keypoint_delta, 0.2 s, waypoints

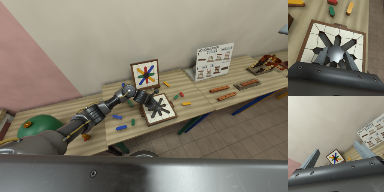R 419 119 290, -24 16 96, 90 41 16, 110. L 103 630 378, 59 79 19, 31 0 -95, 52. Base. Head 1 53. Camera 1487, 0 80 60, 100 0 0

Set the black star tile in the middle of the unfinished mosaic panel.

R500500500 L500507499497498512504499489 B500500500
